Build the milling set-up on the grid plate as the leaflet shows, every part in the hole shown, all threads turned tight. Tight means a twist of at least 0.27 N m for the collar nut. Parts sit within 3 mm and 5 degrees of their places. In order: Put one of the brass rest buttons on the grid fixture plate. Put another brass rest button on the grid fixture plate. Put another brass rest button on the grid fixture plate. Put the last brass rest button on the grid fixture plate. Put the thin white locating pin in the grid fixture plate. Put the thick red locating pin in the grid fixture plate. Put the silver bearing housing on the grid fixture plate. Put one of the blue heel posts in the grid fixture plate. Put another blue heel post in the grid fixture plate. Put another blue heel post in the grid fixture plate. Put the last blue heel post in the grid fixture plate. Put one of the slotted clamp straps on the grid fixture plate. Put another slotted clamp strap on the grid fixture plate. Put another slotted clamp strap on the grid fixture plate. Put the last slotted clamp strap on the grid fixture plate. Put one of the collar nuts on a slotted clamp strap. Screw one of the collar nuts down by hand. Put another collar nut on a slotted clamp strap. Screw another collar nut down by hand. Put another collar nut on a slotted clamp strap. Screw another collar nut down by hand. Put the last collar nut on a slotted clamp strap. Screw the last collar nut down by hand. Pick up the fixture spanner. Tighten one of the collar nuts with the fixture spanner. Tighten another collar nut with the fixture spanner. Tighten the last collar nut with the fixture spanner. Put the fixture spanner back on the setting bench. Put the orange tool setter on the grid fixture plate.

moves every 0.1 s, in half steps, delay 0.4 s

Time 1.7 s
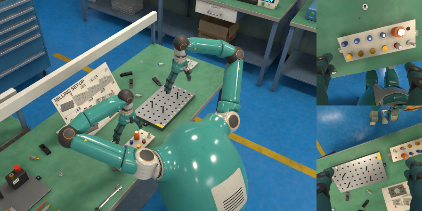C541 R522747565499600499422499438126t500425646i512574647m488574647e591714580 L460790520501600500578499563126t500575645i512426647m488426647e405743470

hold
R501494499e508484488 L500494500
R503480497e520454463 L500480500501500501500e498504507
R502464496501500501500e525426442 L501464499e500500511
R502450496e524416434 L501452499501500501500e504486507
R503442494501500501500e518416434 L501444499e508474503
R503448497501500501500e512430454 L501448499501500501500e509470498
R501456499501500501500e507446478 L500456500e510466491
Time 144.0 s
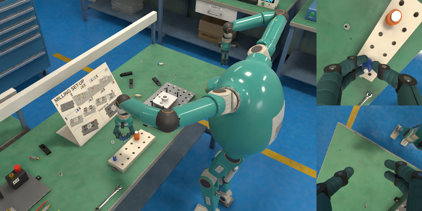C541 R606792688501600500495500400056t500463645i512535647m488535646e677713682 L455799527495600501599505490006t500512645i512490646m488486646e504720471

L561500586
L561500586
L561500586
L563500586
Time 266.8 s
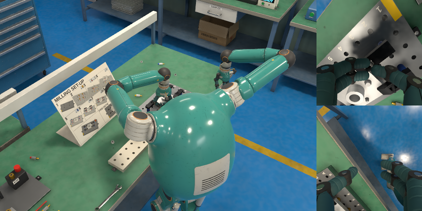C541 R589792608500600500544500410042t500470646i512528646m488529647e649712569 L506812596501600502401501483001t500512630i512493632m488493631e443748553

hold
Li500505497m500503499
Lt500498499i500503499
L499496501
L499488501m500501500
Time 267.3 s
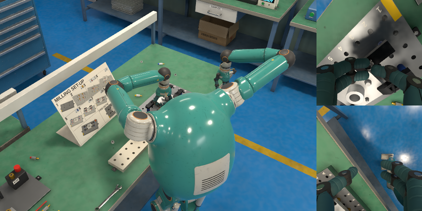C541 R589792608500600500544500410042t500470646i512528646m488529647e649712569 L506811596500600502401501483001t500511630i512493632m488494630e443747554

L500484500t500498500i500501500
Lm500501500
Li500502500
L500500500t500499500i500501500m500501500
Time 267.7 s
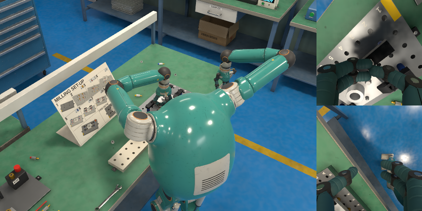C541 R589792608500600500544500410042t500470646i512528646m488529647e649712569 L506810596500600502401501483000t500508628i512497630m488497629e443747554

hold
L500500500
L500504503
L500508506
L500508506
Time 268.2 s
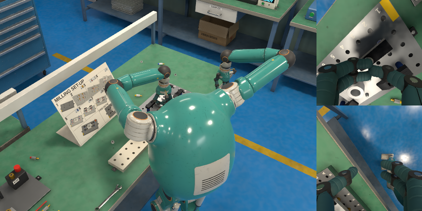C541 R589792608500600500544500410042t500470646i512528646m488529647e649712569 L506808596500600502401501483000t500507629i512497630m488497630e443746554

L500508503
L500508500
L500506500
L500506500
L500506500
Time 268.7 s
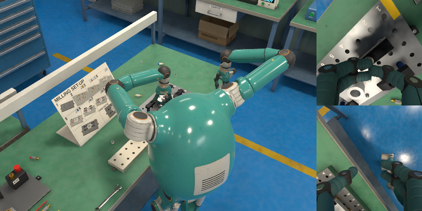C541 R589792608500600500544500410042t500470646i512528646m488529647e649712569 L506810597500600502401501483000t500507629i512497630m488497630e443746554

L500506500
L500506500
hold
L500494500t500498499m500502500
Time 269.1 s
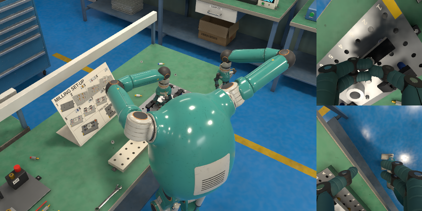C541 R589792608500600500544500410042t500470646i512528646m488529647e649712569 L506811597500600503401501483000t500507629i512497630m488497630e443747554

L500492500i500501500m500502499
hold
hold
hold
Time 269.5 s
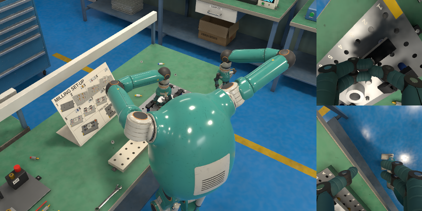C541 R589792608500600500544500410042t500470646i512528646m488529647e649712569 L506811597501600503401501483000t500507629i512497630m488497630e443748554

hold
L499488499
L499482499t500499500i500500499m500501500
L500488500m500501500
Lm500501500
Li500501500m500500499
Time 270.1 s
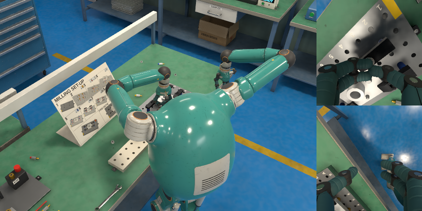C541 R589792608500600500544500410042t500470646i512528646m488529647e649712569 L506811597500600502401501483000t500507629i512497630m488497630e443747554

hold
Lt500500499i500501500
Lt500503500i500496500m500496500
Lt500510501i500489500m500489501
Lt500514501i500485500m500485501
